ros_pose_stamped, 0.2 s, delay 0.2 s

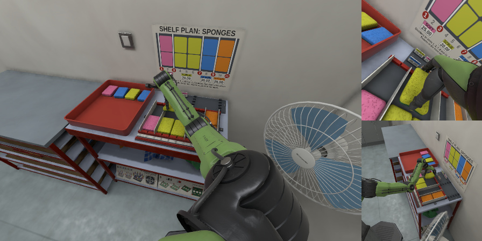R 587 -519 94, -7 1 -100, 47 -88 -4, 96, tips 15 -10 124, 21 102 125, 4 103 125, -13 98 122. Base. Head -49 46. Camera 104 -61 617, 46 -52 -72, -75 -66 0
pose: {position: {x: 0.5874, y: -0.5193, z: 0.0938}, orientation: {x: -0.970, y: -0.242, z: 0.031, w: 0.011}}
gripper: {position: 0.0960}
thumb: {thumb_x: 0.0154, thumb_y: -0.0096, thumb_z: 0.1237}
index: {index_x: 0.0206, index_y: 0.1019, index_z: 0.1255}
middle: {middle_x: 0.0041, middle_y: 0.1027, middle_z: 0.1251}
ring: {ring_x: -0.0128, ring_y: 0.0985, ring_z: 0.1217}
base: {forward: 0.0000, left: 0.0000, turn_left: 0.000}
head: {pan: -0.851, tilt: 0.798}

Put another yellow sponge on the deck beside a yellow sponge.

pose: {position: {x: 0.5890, y: -0.5189, z: 0.0538}, orientation: {x: -0.969, y: -0.247, z: 0.027, w: 0.010}}
gripper: {position: 0.0937}
thumb: {thumb_x: 0.0147, thumb_y: -0.0071, thumb_z: 0.1240}
index: {index_x: 0.0207, index_y: 0.1007, index_z: 0.1256}
middle: {middle_x: 0.0042, middle_y: 0.1022, middle_z: 0.1252}
ring: {ring_x: -0.0127, ring_y: 0.0970, ring_z: 0.1212}
head: {pan: -0.850, tilt: 0.798}
